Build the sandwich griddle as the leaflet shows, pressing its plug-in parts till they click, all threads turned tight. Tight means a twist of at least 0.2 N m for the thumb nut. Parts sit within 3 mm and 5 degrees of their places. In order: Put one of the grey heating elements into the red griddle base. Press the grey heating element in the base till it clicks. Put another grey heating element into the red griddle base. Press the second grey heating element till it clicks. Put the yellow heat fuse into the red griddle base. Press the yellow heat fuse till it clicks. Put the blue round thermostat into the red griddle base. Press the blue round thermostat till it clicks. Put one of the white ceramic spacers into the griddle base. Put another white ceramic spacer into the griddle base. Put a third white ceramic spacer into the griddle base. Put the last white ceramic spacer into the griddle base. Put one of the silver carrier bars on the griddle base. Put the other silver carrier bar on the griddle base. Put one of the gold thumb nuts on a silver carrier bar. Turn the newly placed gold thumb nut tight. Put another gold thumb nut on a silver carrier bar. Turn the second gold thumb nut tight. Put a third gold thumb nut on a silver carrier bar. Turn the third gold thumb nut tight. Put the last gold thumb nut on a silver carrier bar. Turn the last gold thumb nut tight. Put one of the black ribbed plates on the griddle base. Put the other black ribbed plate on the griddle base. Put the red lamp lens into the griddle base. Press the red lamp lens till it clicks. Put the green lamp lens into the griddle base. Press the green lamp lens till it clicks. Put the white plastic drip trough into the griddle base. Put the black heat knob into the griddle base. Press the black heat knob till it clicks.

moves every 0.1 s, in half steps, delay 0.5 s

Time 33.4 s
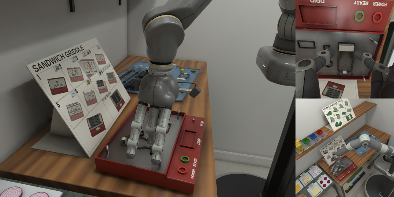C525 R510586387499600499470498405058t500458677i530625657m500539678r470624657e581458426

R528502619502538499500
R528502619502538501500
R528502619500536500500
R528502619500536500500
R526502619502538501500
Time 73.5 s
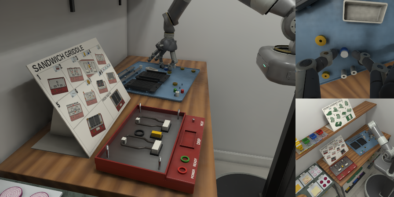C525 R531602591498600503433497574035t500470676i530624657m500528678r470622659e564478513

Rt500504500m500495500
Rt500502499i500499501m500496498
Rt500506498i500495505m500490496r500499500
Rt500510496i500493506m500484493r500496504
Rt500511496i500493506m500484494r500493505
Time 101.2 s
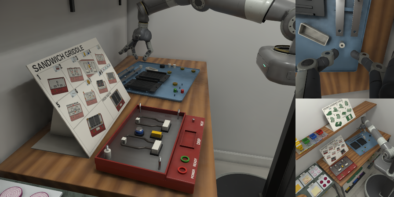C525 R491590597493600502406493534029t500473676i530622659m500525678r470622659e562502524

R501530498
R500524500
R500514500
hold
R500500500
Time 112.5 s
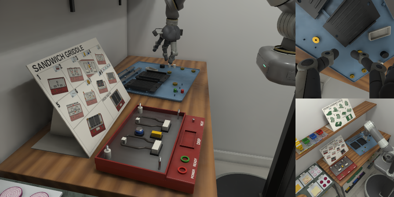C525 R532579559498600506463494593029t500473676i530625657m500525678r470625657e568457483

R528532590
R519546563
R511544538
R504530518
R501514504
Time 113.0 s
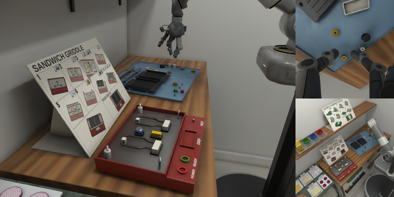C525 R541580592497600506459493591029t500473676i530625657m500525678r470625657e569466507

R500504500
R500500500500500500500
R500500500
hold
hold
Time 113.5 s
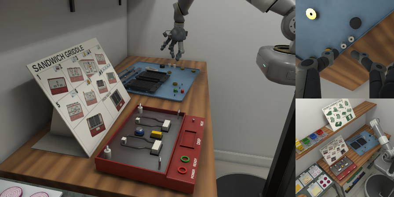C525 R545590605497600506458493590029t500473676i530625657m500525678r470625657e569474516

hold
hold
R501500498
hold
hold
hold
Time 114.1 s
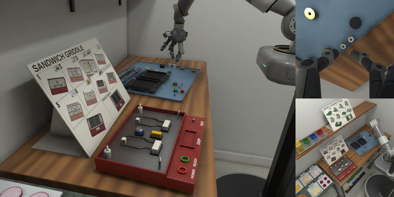C525 R545590605497600506458493590029t500473676i530625657m500525678r470625657e569474516

R500512500
R498526499
R498538499500498500500
R498540499e488526505
R500536500e489524503
R500528500e495516505
R500514500e499506504
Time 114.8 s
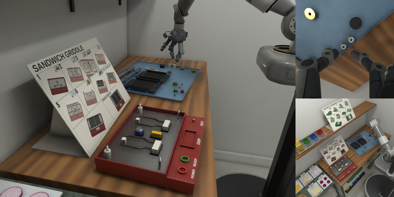C525 R545592605497600506458493590029t500473676i530625657m500525678r470625657e568475517

hold
hold
Rt500504500m500497500
Rm500496500
Rt500504500m500496500
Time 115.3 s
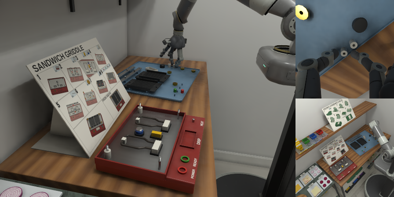C525 R545601605497600506457493590029t500473676i530625657m500525678r470625657e567480519

Rt500504500m500496500
Rt500504500m500496500
Rt500504500m500496500
Rt500504500m500496500
Rt500499500m500501500
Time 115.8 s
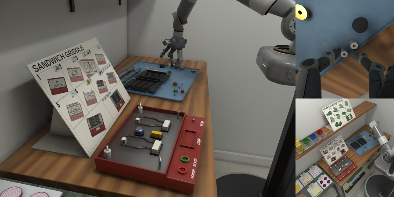C525 R545601605497600506457493590021t500477676i530625657m500521678r470625657e567480519

Rt500503499i500498502m500494498r500498502
Rt500508497i500493506m500487495r500493506
Rt500511495i500493506m500483493r500493506
Rt500511496i500492506m500485494r500492506
Rt500511496i500492506m500484494r500492506
Ri500492506r500492506
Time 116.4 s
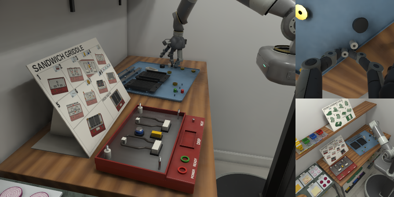C525 R545601604497600506457493590016t500480676i530625657m500519678r470625657e567480518

Ri500492505r500492505
R500498500i500492505r500492505
R500486500i500492505r500492505
R499472498i500492505r500492505
R499452487500498500500i500492504
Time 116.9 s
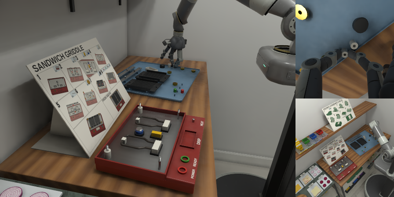C525 R545601605497600506457493590012t500481675i530614666m500517677r470614666e567480519

R496434474500496500500
R492422450501490498500
R489422425501484498500i500497501
R487442401499474498500
R485468386499464496500
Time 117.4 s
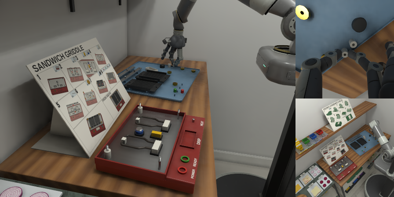C525 R545595604496600506456493590012t500481675i530600674m500517677r470601674e568476516

R483488378497460495500e516450426
R481496375497458495500
R481500375499456496500
R483500376499454496500
R483500376497456495500
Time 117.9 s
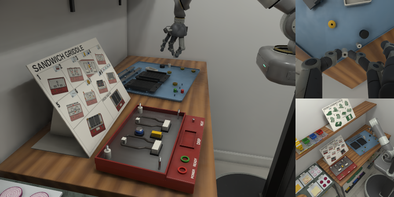C525 R542579585496600506442492581012t500481675i530595676m500517677r470599675e573457499

R481500377497458497500
R481500377497456497500
R483500378497456497500e525480451
R483500378499458498500
R482500379499458498500
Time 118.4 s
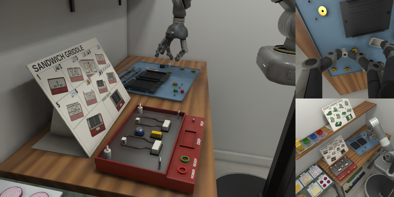C525 R537578547497600505412496548012t500481675i530595676m500517677r470599675e580445481

R482500379497456497500
R483500378497456497500
R481500377498458499500
R483500378498458499500
R483500378496456499500
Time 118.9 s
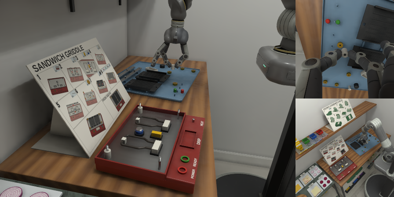C525 R532578517498600503401497512012t500481675i530595676m500517677r470599675e588439468

R483500378496456499500e506500462
R483500378498456499500
R483500378498458499500
R483498378498458499500
R482500379496456501500
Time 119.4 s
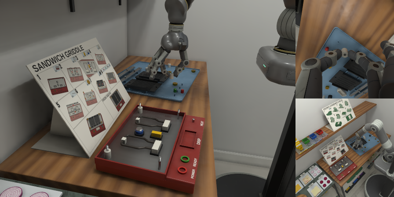C525 R528578483499600501404499470012t500481675i530595676m500517677r470599675e593437459

R483500378496456501500
R483500378498458501500
R481500377498458501500
R483500378496456501500e484524459
R483500378496456501500
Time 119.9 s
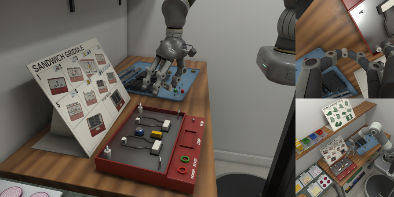C525 R523578445500600498428499431012t500481675i530595676m500517677r470599675e593439449

R483500378498456501500
R482500379498458501500
R482500379496458501500
R483498378495456503500
R484500382497458503500
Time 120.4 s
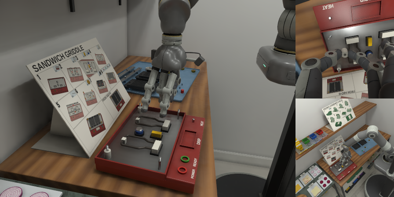C525 R518578411500600496463497407012t500481675i530595676m500517677r470599675e589445438

R486508397497466503500e481548456
R489516418498474501500e483544462
R492522450498484501500e486534476
R496522476
R498514493
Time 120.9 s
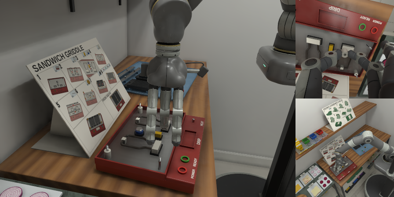C525 R514578381501600495499495400012t500481675i530595676m500517677r470599675e582456427

hold
hold
hold
hold
R502506501498500499500
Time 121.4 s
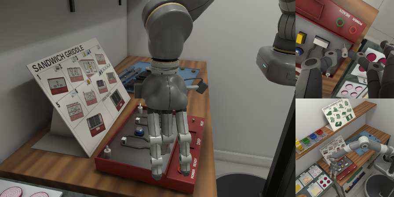C525 R511583365501600494516494402012t500482675i530595676m500517677r470599675e579465420

R502512501
R500520500
R500524500
R500526500
R502526501
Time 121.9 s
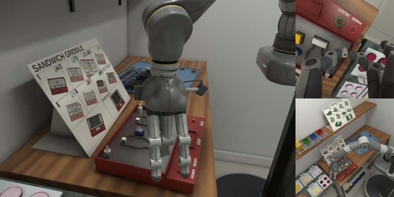C525 R511584364501600493516493402012t500482675i530595676m500517677r470599675e579465421

R502522501
R500518500
R500510500
hold
hold
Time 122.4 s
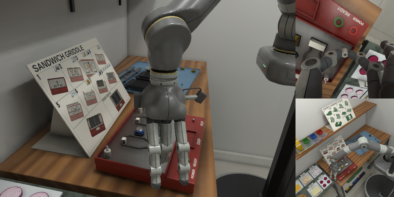C525 R511589364501600493516493402012t500482675i530595676m500517677r470599675e577468420

hold
hold
Rt500505498m500492497
Rt500500499m500499500
Rt500498500m500501500
Rt500497500m500502500
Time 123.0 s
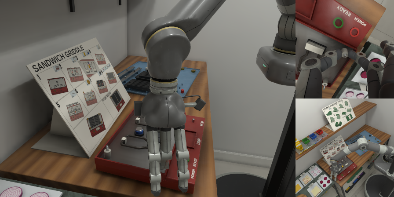C525 R511593364501600493516493402012t500482675i530595676m500517677r470599675e576469419

Rm500502500
hold
R499494502i500507497r500506497
R499484502t500499500i500518490m500502500r500514491
R500468500t500498500i500520488r500513491
R500450500t500498501i500518488r500512491
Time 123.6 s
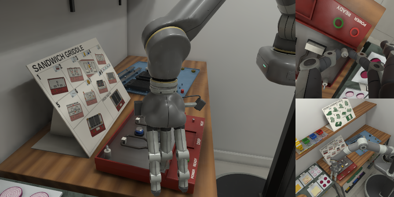C525 R511593364501600493516493402018t500478675i530595676m500519678r470599675e576469419

R500446500i500513491r500513490
R502460501i500508493
R500478500i500504496r500507494
Ri500503497
Ri500503497
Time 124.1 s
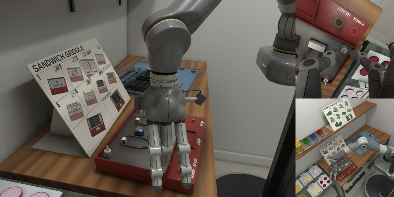C525 R511584364501600493516493402022t500476676i530618663m500522678r470615664e578465421

Ri500503497
Ri500503497
R502500507t500497500i500503497m500503500
R503500519500504500500i500506495
R503498542500512500500
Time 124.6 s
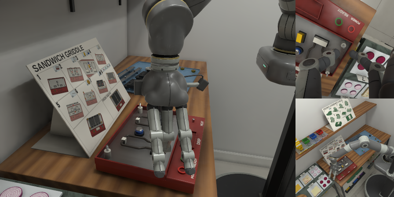C525 R511580364501600493516493402023t500476676i530619662m500522678r470624657e579463422

R507496568501520498500i500505496
R510498594502526499500i500503497e518460532
R511498613502530499500e523456537
R515498624502534499500
R514500628502536499500
R514500626502534499500
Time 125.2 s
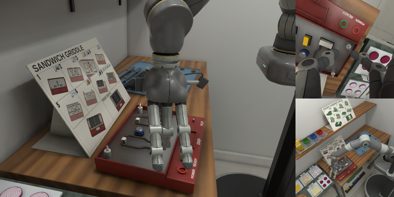C525 R512580373501600493507493401028t500473676i530623658m500524678r470624657e581459426

R515500624502534499500
R514498626502534499500
R514498626502534499500
R512500625502536499500e512480534
R513500623502536499500e510484532
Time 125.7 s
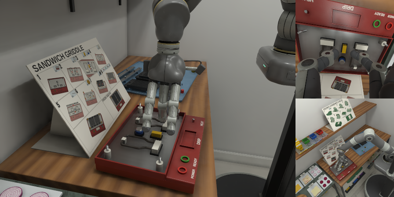C525 R516580410499600495473495404028t500473676i530625657m500525678r470624657e586447438

R513500623502534499500e507486535
R514498626502534499500
R514498626502534499500
R513500623502534501500
R515500624502534501500
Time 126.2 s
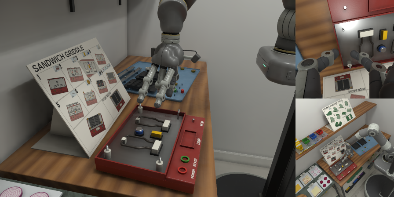C525 R520580441498600496445496417028t500473676i530625657m500525678r470624657e590440450

R514500626502534501500
R514500626502534501500
R512500625502536501500e485508531
R513498623502536501500
R515500624502534501500
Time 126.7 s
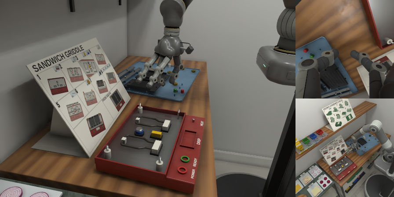C525 R523579476497600497421496439028t500473676i530625657m500525678r470624657e590438462

R514498626502534501500
R514500626502534501500
R513500623502534501500
R512500625501534502500e474526545
R512498625501536502500
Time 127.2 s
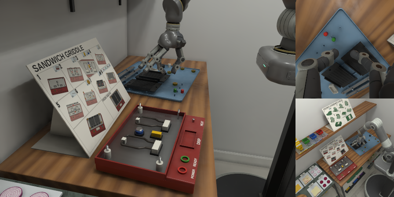C525 R527579510496600499405496469028t500473676i530625657m500525678r470624657e587440473

R514498626501536502500
R514500626501534502500
R515500624499534502500
R515500624501534502500
R512500625501534502500
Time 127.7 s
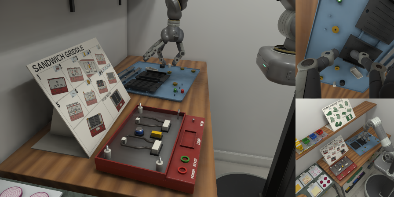C525 R531579545496600501400496502028t500473676i530625657m500525678r470624657e580446486

R513502623501534502500e481554565
R513506621501534502500e484558566
R511520606501528502500e489560565
R510542581501518502500e493560558
R507550553501508502500e495548542
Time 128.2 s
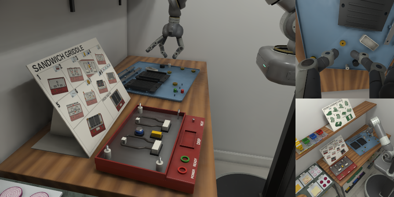C525 R534579580495600502406495535028t500473676i530625657m500525678r470624657e575457504

R501540527
R499522510
R499510502
hold
hold
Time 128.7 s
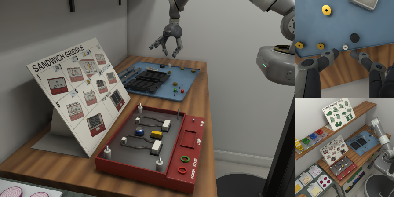C525 R537587606495600503416494554028t500473676i530625657m500525678r470624657e572474520

hold
R499512498502502501500
R499526498
R499536498
R500540500
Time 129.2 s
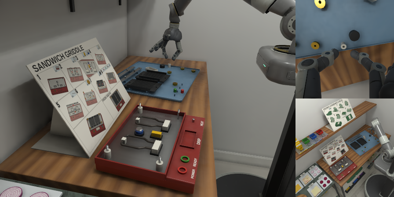C525 R537590607494600503416493554028t500473676i530625657m500525678r470624657e571476522

R500536500
R500528500
hold
R500504500
hold
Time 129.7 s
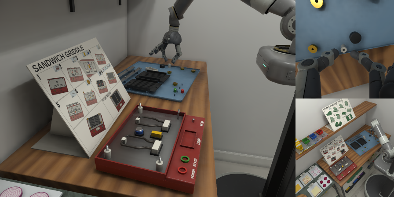C525 R537597607494600504417493555028t500473676i530625657m500525678r470624657e570479523

Rt500505500m500496500
Rt500506500
Rm500495500
Rt500506500m500495500
Rt500505500m500495500
Rt500506500m500495500
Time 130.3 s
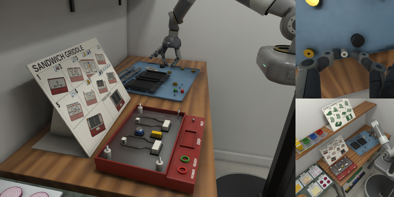C525 R537601607494600504417493555028t500473676i530625657m500524678r470624657e570481524

Rt500503499i500499501m500496499r500500501
Rt500506497i500494505m500489496r500495504
Rt500510495i500493506m500483492r500493506
Rt500511495i500492506m500482492r500492506
Rt500512496i500492506m500482493r500492506
